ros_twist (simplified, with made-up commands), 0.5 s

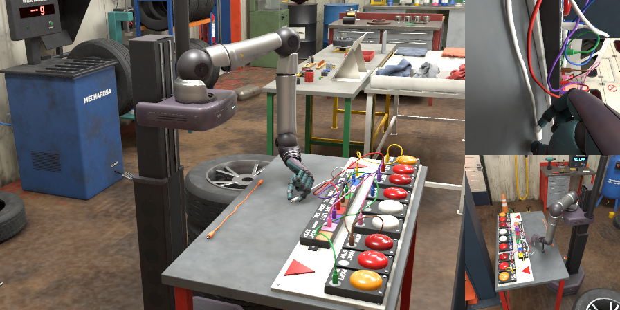R 395 32 12, -12 -76 -64, 95 -27 13, 11, tips 12 29 124, 15 65 125, 6 44 74, -10 41 66, -21 39 60. Base. Camera 877 -1640 764, -37 87 -33, 92 38 -2

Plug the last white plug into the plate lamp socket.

twist: {linear: {x: 0.000, y: 0.002, z: -0.010}, angular: {x: 0.00, y: 0.00, z: 0.00}}
gripper: {position: 0.000}
thumb: {thumb_x: 0.000, thumb_y: 0.007, thumb_z: 0.000}
index: {index_x: 0.002, index_y: -0.011, index_z: 0.001}
middle: {middle_x: 0.000, middle_y: 0.000, middle_z: 0.000}
ring: {ring_x: 0.000, ring_y: 0.000, ring_z: 0.000}
little: {little_x: 0.000, little_y: 0.000, little_z: 0.000}
cmd_vel: {linear: {x: 0.000, y: 0.000}, angular: {z: 0.000}}
